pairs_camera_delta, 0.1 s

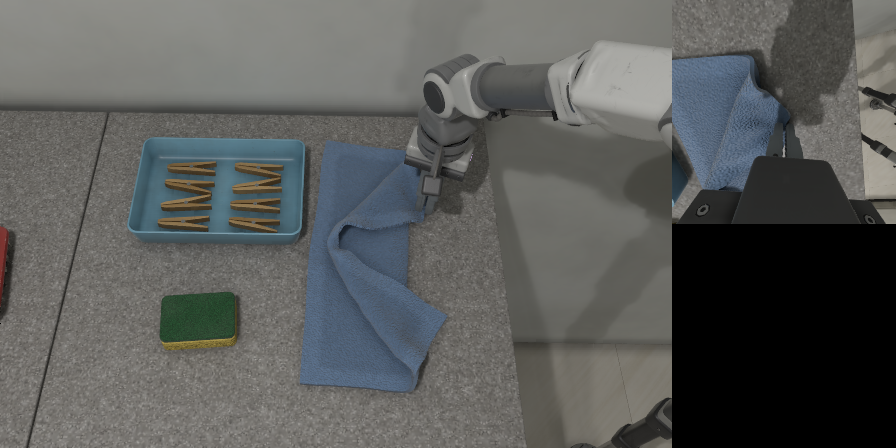R 129 -29 1065, -5 54 84, 94 31 -14, 3. Camera 884, 1 -55 -83

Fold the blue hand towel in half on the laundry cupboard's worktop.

position x=+0 y=+2 z=+1 rotation rx=-0.1 ry=+0.2 rz=-0.1 grip=-3
